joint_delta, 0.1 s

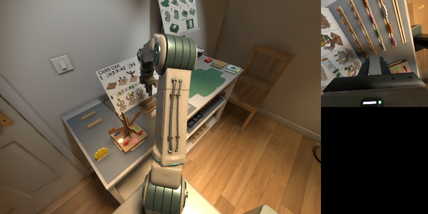R joints 55 31 27 91 -16 62 -95, 496 -313 171, -1 0 -100, -95 32 1, 30. Torso joints 510. Base. Camera -18 92 685, 51 -50 -70, -70 -72 0

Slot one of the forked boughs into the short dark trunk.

R511543508495468466415500
